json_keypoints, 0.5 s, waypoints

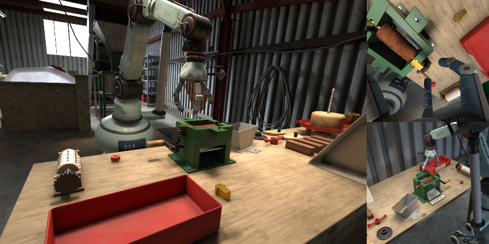R 460 91 218, 1 0 -100, 29 -96 1, 104, tips 0 -111 126, 30 16 147, -30 17 147. Base. Camera 996 -246 314, -85 48 -22, 49 87 5
{"arm": {"points": [458.9, 91.2, 338.1, 442.7, 150.1, 217.8, 478.2, 31.8, 218.5], "thumb": [0.0, -111.3, 126.5], "index": [29.7, 16.5, 146.7], "middle": [-29.6, 16.8, 146.6]}, "base": [0.0, 0.0, 0.000]}

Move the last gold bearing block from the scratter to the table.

{"arm": {"points": [415.0, 89.9, 309.3, 416.3, 152.3, 189.5, 416.4, 28.2, 189.2], "thumb": [0.0, -111.8, 126.2], "index": [29.9, 16.0, 147.6], "middle": [-29.7, 16.9, 146.5]}, "base": [0.0, 0.1, 0.000]}
